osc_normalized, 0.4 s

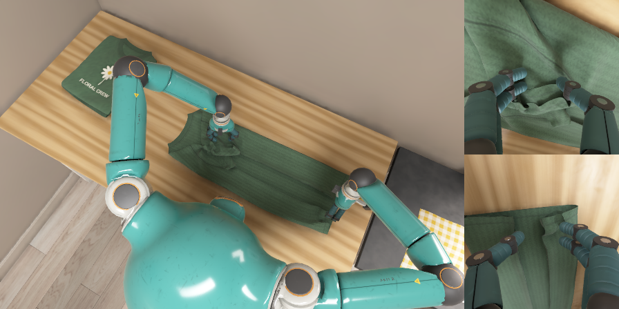R 387 -287 882, -9 -1 -100, -100 0 9, 50, tips 0 -34 146, 12 33 147, -12 33 147. L 446 194 841, 0 0 -100, 35 -94 0, 42, tips 0 30 145, 12 -29 147, -12 -29 147. Base. Camera -10 -95 1958, 34 18 -92, 48 -88 0

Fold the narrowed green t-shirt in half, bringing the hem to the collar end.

[0.000, 0.000, 0.000, 0.000, 0.000, 0.000, 0.20, 0.000, 0.000, 0.000, 0.000, 0.000, 0.000, 0.000, 0.000, 0.000, -0.151, -0.059, 0.006, 0.000, 0.000, 0.000, 0.33, 0.000, 0.000, 0.000, 0.000, 0.000, 0.000, 0.000, 0.000, 0.000, 0.000, 0.000, 0.000]
